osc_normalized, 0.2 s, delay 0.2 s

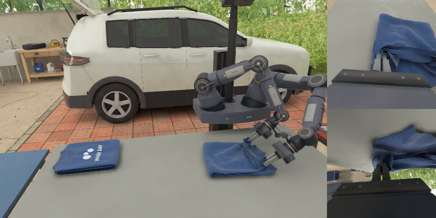R 339 -5 55, 3 -79 -61, 100 1 3, 4. L 555 -16 55, -8 -79 -61, -100 7 4, 4. Base. Camera 1459 -561 747, -92 6 -38, 9 99 -5

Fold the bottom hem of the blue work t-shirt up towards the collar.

[0.001, -0.102, 0.151, 0.023, 0.001, 0.001, 1.00, -0.003, -0.096, 0.154, 0.037, -0.001, -0.004, 1.00, 0.000, 0.000, 0.000]
